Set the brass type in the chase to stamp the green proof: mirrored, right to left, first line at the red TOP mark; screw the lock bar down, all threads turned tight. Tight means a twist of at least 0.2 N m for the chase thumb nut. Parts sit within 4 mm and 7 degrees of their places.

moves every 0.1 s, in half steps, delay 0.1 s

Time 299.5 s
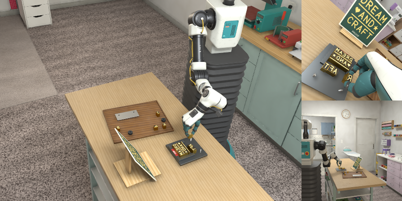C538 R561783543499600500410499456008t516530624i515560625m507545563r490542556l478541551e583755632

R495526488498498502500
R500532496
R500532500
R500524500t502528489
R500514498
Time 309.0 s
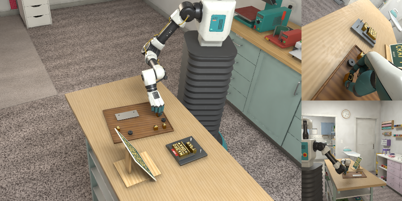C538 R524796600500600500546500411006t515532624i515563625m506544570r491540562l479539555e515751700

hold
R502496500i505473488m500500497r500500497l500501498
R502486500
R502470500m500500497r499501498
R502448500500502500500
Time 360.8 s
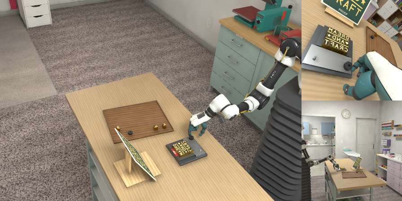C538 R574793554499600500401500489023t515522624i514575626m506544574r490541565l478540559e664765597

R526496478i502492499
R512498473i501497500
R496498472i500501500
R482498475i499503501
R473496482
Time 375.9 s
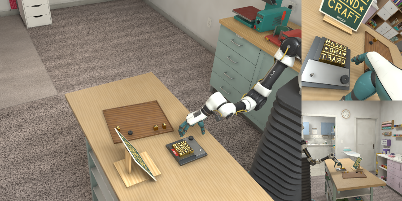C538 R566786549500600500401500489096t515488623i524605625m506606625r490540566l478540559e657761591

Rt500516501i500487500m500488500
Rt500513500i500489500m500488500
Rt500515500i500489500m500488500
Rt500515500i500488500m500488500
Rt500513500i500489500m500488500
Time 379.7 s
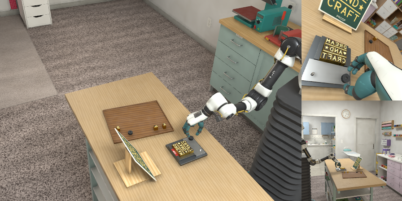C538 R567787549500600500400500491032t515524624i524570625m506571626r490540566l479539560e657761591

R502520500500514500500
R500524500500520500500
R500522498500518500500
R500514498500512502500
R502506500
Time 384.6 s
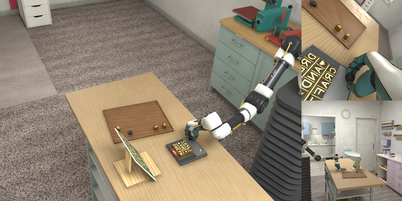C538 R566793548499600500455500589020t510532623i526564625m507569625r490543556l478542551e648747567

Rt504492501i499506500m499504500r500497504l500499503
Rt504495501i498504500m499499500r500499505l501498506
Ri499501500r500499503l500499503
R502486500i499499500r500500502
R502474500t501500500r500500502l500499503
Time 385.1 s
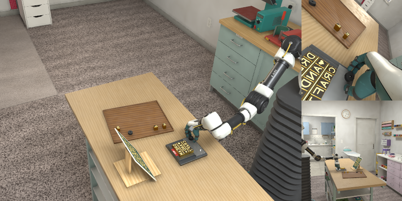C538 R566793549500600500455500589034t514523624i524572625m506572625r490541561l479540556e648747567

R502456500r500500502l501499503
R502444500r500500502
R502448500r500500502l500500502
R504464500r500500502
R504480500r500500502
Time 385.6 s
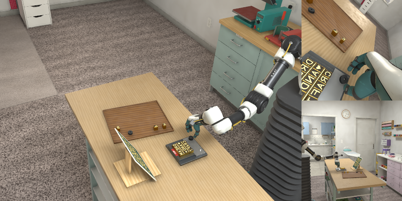C538 R566784549500600500455500589033t515523624i524571625m506571625r490540564l479539559e647746566

hold
R502496500
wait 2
Rt500499501i499502501
Rt500492502i498510502m500491494
Rt500480502i496523502m499480479
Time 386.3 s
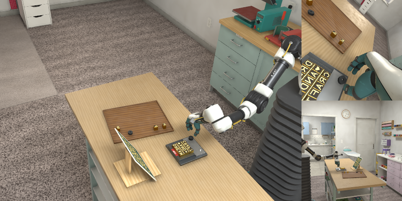C538 R566782548500600500455500589034t515522625i523572626m506570625r490540566l478539560e647746566

Rt500471499i495529498m500474460
Rt500473497i494524496m500482461
Ri495512496
Rm501500487
Rm501500493
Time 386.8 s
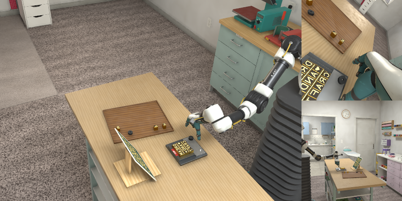C538 R566782549500600500455500589068t515490624i516603625m506543580r490540566l478539560e647746566

hold
Rm500500498
R498496506500496500500t501511501i500488500
R491496515500488500500
R476498532500476500500t500514501i500489500
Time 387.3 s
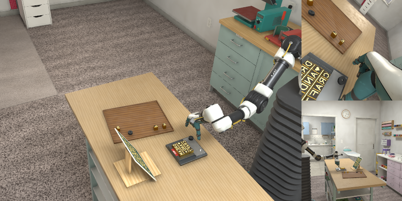C538 R566782549500600500453500588061t515494624i515596626m506544574r490540566l478539560e647746567

R460502551500460500500t500512500i500490500
R447504568500446500500t500512500i500487500
R440502577500438502500t500512500i500488500
R436500579500436502500t500511500i500489500
R436500579500436502500t500510500i500495500
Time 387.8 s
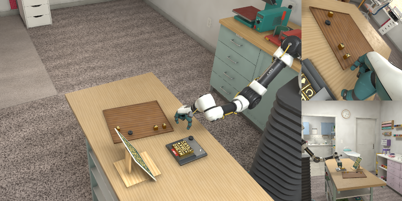C538 R553783565500600500421500561034t515512625i515578625m506544574r490540566l478539560e644752582

R436502579500434502500t500509500i500495500
R436502579500434502500t500502499i500494499l501500499
R438502577498436500500t501513497i502482496m500500498r500500498l501501498
R441500575498440500500t500503499i500496499m500499500r499500500l501500500
R453500562498450502500t501514497i501489497m500500498r500500498l500500499
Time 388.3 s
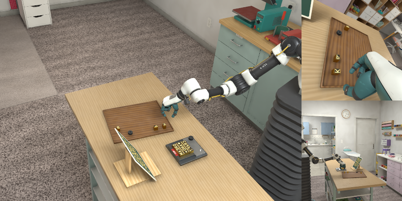C538 R536784585500600501400500508013t516525623i516563624m506544573r490540565l479539559e636749609

R467498543498466502500t499495501i498510502m500500501r500500501l500500501
R484498523500482500500t499495502i499508502
R495496508500494500500t499492502m500500502l500500501
hold
hold
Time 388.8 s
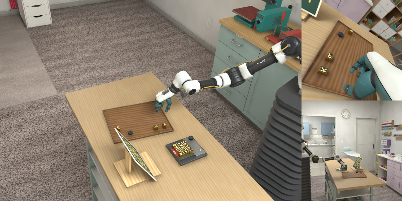C538 R529785593500600500401500486019t515523624i515571625m506543574r490540566l479539560e631743618

hold
hold
B504493505
B511481513
B518468522
B524458529
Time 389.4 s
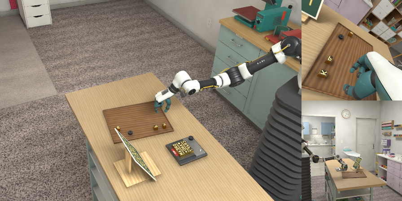C538 R527783590499600500401499485020t515523624i515571625m506543574r490540566l479539560e627743618

B528451534
B530449535
B529450534
B525457530
B520466525
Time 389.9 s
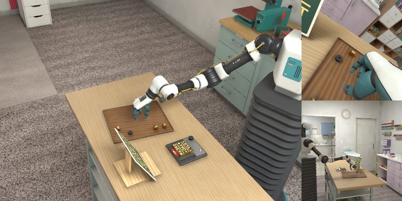C538 R496785576500600500404500474020t515523624i515571625m506543574r490540566l479539560e595743614

B513477517
B506490507
hold
hold
hold
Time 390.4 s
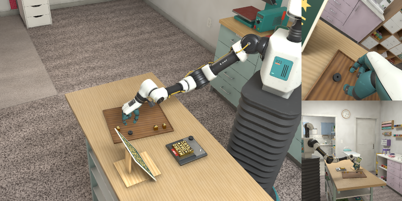C538 R486785567500600500405500469020t515523624i515571625m506543574r490540566l479539560e582743612

hold
hold
hold
hold
hold
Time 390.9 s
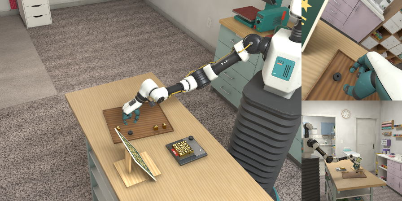C538 R486785568500600500405500469020t515523624i515571625m506543574r490540566l479539560e581743611

R505504492
R503516484
R500530476
R500538476
R503540486
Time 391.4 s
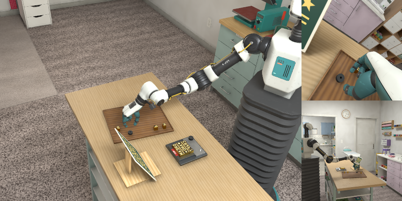C538 R486788565500600500405500469020t515523624i515571625m506543574r490540566l479539560e582743607

R504536494500502502500
R504526500
R504516500
R502506502
hold
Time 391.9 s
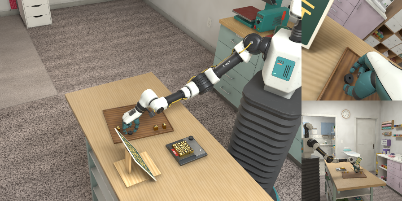C538 R486798563500600500405500470020t515523624i515571625m506543574r490540566l479539560e583744602

hold
Rt500505500i500495500
hold
Rt500505500i500495500
Rt500504500i500494500
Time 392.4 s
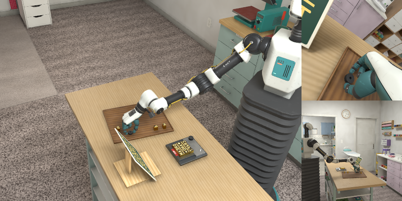C538 R486798563499600500405500470014t515526624i515567626m506543574r490540566l479539560e583744602

Rt500504500i500495500
Rt500499500i500498500
Rt501510497i501489496m500500498r500500499l500500499
Rt502521493i503479492m500500497r500500497l501500497
Rt503529489i505474488m500500497
Ri505475490m500500497r500500497
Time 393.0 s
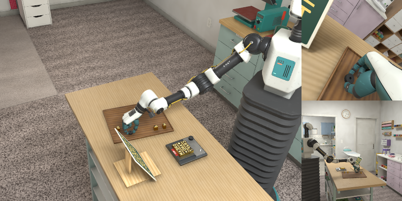C538 R486798563500600500405500470010t515528624i515563625m506544573r490540565l479539559e583744602

Ri505474490m500500497r500500497l501500497
Rm500500497
Rt505526490i499473488m500500497r500500497
Rt506526490m500500497r500500497l500500498
R504490502
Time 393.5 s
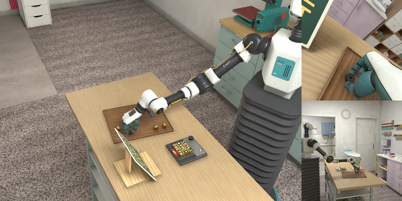C538 R486798563499600500405500470009t514530624i515564626m507544568r490540560l479539555e583744602

R504480502i500473488m500500497r500501497l500501498
R502462500
R502440500
R508430499500494500500t506527490i505474489m500501498r499501499l500501499
R516436497500486500500
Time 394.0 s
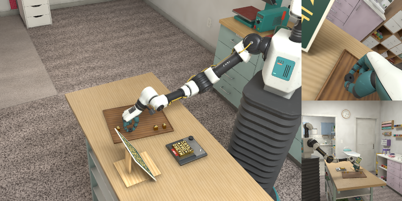C538 R485791563499600500405499470009t516530624i515563625m507544565r490541557l479540552e582744604

R527452490500472500500
R543472481500454498500t501527490r500502499l500501499
R556488478500440498500
R562496475500434500500
R564498473500430500500
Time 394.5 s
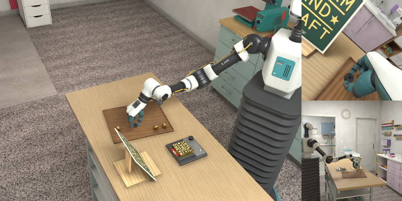C538 R493782559500600501418500442009t518530624i515563625m507545563r490543556l478542551e582743614

R562500471500430500500
R562500471498432498500
R562500471498432498500t500527490
R564500473500430498500
R562500473500430500500
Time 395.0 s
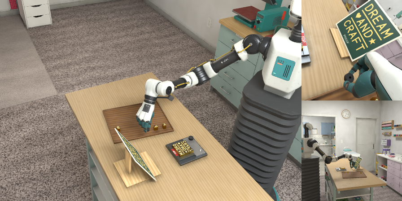C538 R509783552499600500466500406009t518530624i515563625m507545563r490543556l478542551e582742619

R562500471500430500500
R564500471500430498500
R564500469500430498500
R562500471500430498500
R562500471500432498500
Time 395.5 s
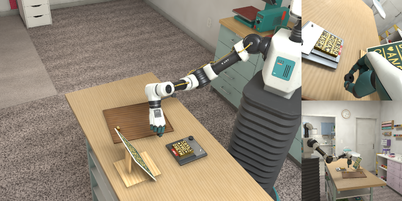C538 R524784545499600501527501404009t516530624i515563625m507545563r490543556l478542551e581743611

R560500473500436500500
R550500478500446500500t501527490i505473489
R535498485500462500500
R521496492500478500500
hold
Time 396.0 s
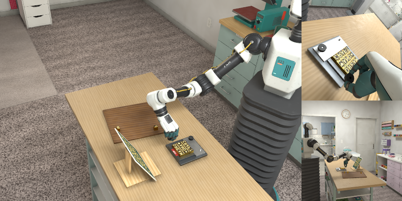C538 R537784539499600500571500429009t516530624i515563625m507545563r490543556l478542551e583744598

hold
hold
B499503501
B494512505
B488523510
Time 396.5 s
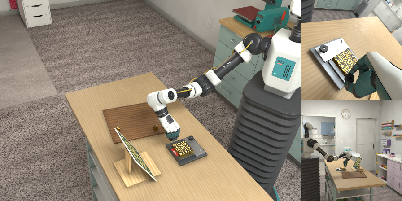C538 R538785539500600500573500432009t515530624i515563625m507545563r490543556l478542551e584744596

B482534514
B479540516
B478542517
R500498502 B480539516
B484531513
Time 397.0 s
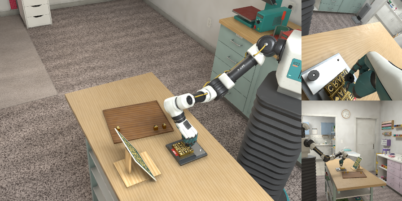C538 R561784528499600500577501436009t515530624i515563625m507545563r490543556l478542551e603744589

B490519508
hold
R492502501500500498500
R494502500
hold
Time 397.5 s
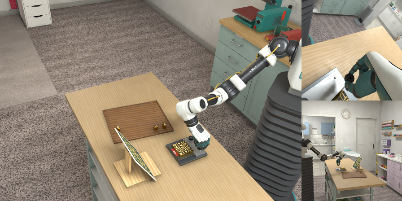C538 R572784524499600500578500438009t515530624i515563625m507545563r490543556l478542551e612743584

Rt501527490i505473488
hold
hold
hold
hold
